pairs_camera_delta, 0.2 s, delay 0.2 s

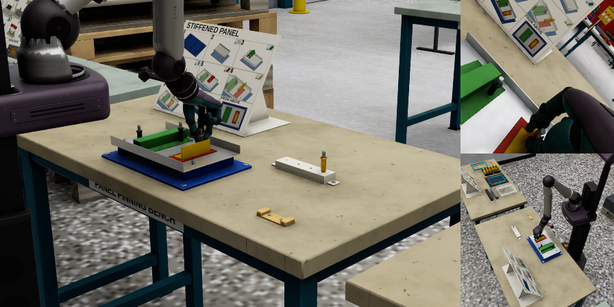R -73 -44 1898, 7 94 33, 57 -31 76, 4, tips 15 34 124, 23 52 125, 7 55 125, -10 41 64, -22 40 57. Camera 653, -2 -95 -32

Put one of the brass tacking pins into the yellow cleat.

position x=+0 y=+1 z=+0 grip=+14 thumb thumb_x=+0 thumb_y=-8 thumb_z=+0 index index_x=+0 index_y=+9 index_z=+0 middle middle_x=+0 middle_y=+8 middle_z=+0 ring ring_x=+0 ring_y=+0 ring_z=+1 little little_x=+0 little_y=+0 little_z=+1
